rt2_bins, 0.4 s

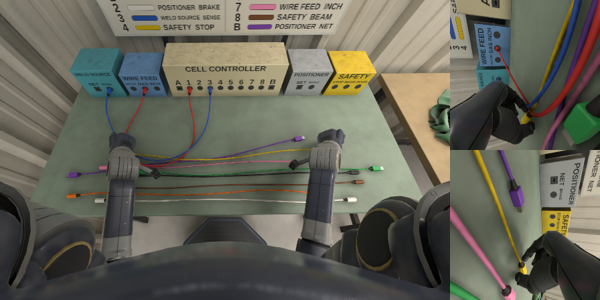R 406 -399 12, 0 -71 -70, 100 1 0, 11, tips 14 29 125, 15 66 125, 7 44 74, -10 40 66, -21 39 60. L 397 382 14, 9 70 -71, -99 12 -1, 9, tips 15 -30 124, 15 -64 126, 7 -43 75, -10 -40 66, -22 -39 60. Base. Head 0 63. Camera 93 0 621, 45 0 -89, 0 -100 0

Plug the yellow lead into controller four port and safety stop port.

0 128 128 128 128 128 128 249 128 134 128 129 124 128 128 128 128 128 128 128 128 128 128 128 128 128 128 128 128 255 128 123 128 129 134 128 128 128 128 128 128 128 128 128 128 128 128 128 128 128
